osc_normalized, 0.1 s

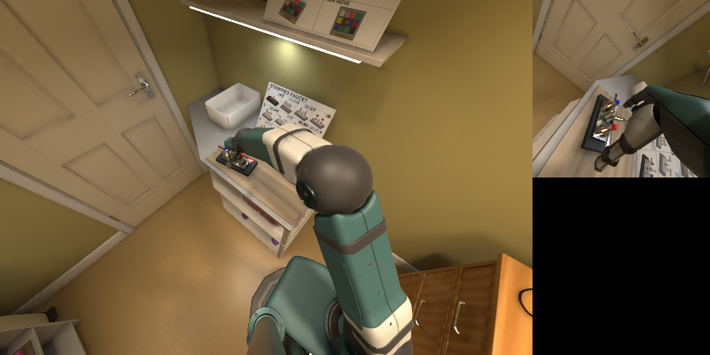R 337 605 218, 16 1 -99, 25 97 5, 71, tips 15 -11 123, 15 105 124, 6 43 74. Base. Head 35 57. Camera -2 214 814, 45 31 -84, 57 -82 0

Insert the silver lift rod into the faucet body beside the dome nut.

[-0.043, -0.100, 0.021, 0.008, 0.045, -0.071, -0.49, 0.000, 0.000, 0.000, 0.000, 0.000, 0.000, 0.000, 0.000, 0.000, 0.000, 0.000, 0.000, 0.000, 0.000]
